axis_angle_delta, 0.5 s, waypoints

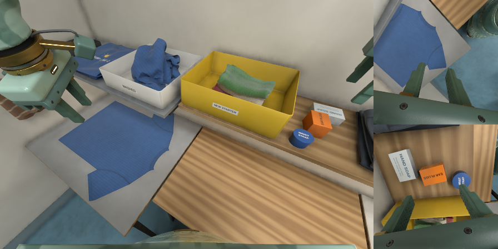R 407 -418 619, 7 -4 -100, -89 45 -9, 78. L 340 234 607, 21 1 -98, -98 0 -21, 36. Base. Head 0 48. Camera 97 0 826, 67 0 -74, 0 -100 0

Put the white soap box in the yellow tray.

right position: -2.5 -1.8 -0.1; rotation: 0.03 -0.05 -1.00 3.3
left position: 0.0 0.0 0.0
base: 0.3 -0.2 2.9
